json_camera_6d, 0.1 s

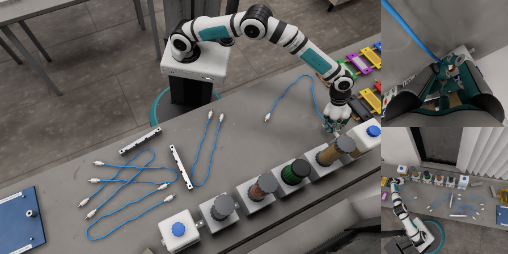R 645 15 1152, 21 78 59, 38 49 -78, 16, tips 0 21 111, 10 -5 144, -15 -15 87, 3 -4 129, -9 -5 144. Base. Camera 1097, 0 -43 -90
{"arm": {"position": [0.645, 0.015, 1.152], "rotation": [0.899, -0.393, 0.192, 0.381, 0.489, -0.784], "gripper": 0.016, "thumb": [0.000, 0.021, 0.111], "index": [0.010, -0.005, 0.144], "middle": [-0.015, -0.015, 0.087], "ring": [0.003, -0.004, 0.129], "little": [-0.009, -0.005, 0.144]}, "base": [0.000, 0.000, 0.000]}

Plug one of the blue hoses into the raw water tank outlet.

{"arm": {"position": [0.648, 0.024, 1.145], "rotation": [0.900, -0.392, 0.192, 0.380, 0.487, -0.787], "gripper": 0.028, "thumb": [0.000, 0.028, 0.100], "index": [-0.005, -0.002, 0.136], "middle": [-0.013, -0.017, 0.093], "ring": [0.010, -0.014, 0.113], "little": [0.005, -0.001, 0.135]}, "base": [0.000, 0.000, 0.000]}
